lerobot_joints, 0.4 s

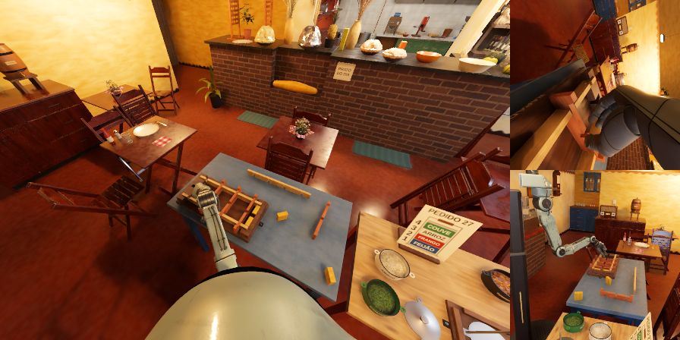R joints -17 13 94 1 -57 -51, 698 174 101, 49 -32 -81, 56 83 1, 22, tips 20 36 149, 31 77 149, 8 77 149, -14 49 79. Torso joints 745. Base. Head -7 46. Camera 110 -9 887, 69 -8 -72, -12 -99 0
{"j1.pos": -17.1, "j2.pos": 13.5, "j3.pos": 93.5, "j4.pos": 0.9, "j5.pos": -56.6, "j6.pos": -51.4, "grip.pos": 19, "thumb_x.pos": 19.7, "thumb_y.pos": 35.9, "thumb_z.pos": 148.5, "index_x.pos": 31.0, "index_y.pos": 77.0, "index_z.pos": 149.4, "middle_x.pos": 7.9, "middle_y.pos": 77.0, "middle_z.pos": 149.3, "ring_x.pos": -13.6, "ring_y.pos": 48.5, "ring_z.pos": 79.2, "t1.pos": 745.2, "forward.pos": 0.0, "left.pos": 0.0, "turn_left.pos": 0.0, "pan.pos": -7.0, "tilt.pos": 46.0}

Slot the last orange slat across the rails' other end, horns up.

{"j1.pos": -7.0, "j2.pos": 10.0, "j3.pos": 101.8, "j4.pos": 11.1, "j5.pos": -65.8, "j6.pos": -59.0, "grip.pos": 19, "thumb_x.pos": 19.7, "thumb_y.pos": 36.1, "thumb_z.pos": 148.6, "index_x.pos": 31.0, "index_y.pos": 77.2, "index_z.pos": 149.4, "middle_x.pos": 7.9, "middle_y.pos": 76.9, "middle_z.pos": 149.3, "ring_x.pos": -13.6, "ring_y.pos": 48.5, "ring_z.pos": 79.3, "t1.pos": 745.2, "forward.pos": 0.0, "left.pos": 0.0, "turn_left.pos": 0.0, "pan.pos": -6.9, "tilt.pos": 46.0}
